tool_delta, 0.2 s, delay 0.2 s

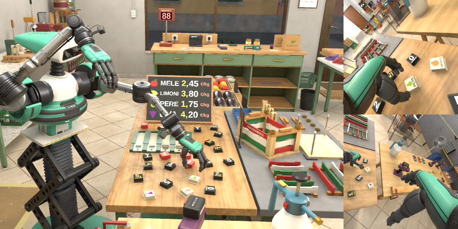R -242 313 1175, 0 100 0, 82 0 -58, 96, tips 15 -12 123, 21 106 124, 4 106 125, -13 107 122, -28 104 102. L 104 706 1267, 9 99 -5, -88 11 46, 53, tips 15 -13 124, 24 -81 125, 7 -81 125, -10 -40 66, -22 -39 60. Base. Camera 775, 1 35 94, 100 -2 0

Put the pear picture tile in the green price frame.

R500500500 L500499534500500500499t500498500i500501500m500500500r500500500l500500500 B500500500
